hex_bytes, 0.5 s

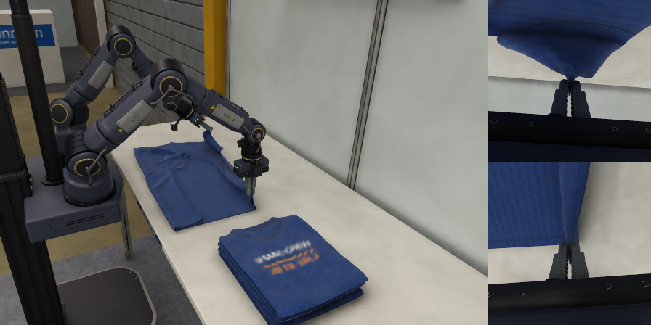R 40 661 1127, 0 100 0, 88 0 48, 5. L -141 618 1596, 65 67 35, -48 0 88, 4. Base. Camera 733, 1 44 90, 100 -3 0

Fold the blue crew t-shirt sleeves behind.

8016E7833800800800F4E9E27EB7107FD8527FEF66800800800
